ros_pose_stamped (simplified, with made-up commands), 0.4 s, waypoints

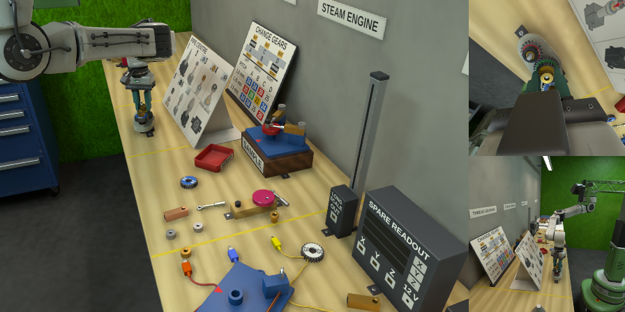R 604 537 79, 0 0 -100, 89 -46 0, 30. Base. Camera 477 -788 683, 29 79 -54, 94 -34 0
pose: {position: {x: 0.6037, y: 0.5373, z: 0.0790}, orientation: {x: 0.855, y: 0.519, z: -0.001, w: 0.001}}
gripper: {position: 0.0297}
base: {forward: 0.0000, left: 0.0000, turn_left: 0.000}

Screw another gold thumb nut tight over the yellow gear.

pose: {position: {x: 0.6039, y: 0.5375, z: 0.0786}, orientation: {x: 0.855, y: 0.519, z: -0.001, w: 0.001}}
gripper: {position: 0.0127}
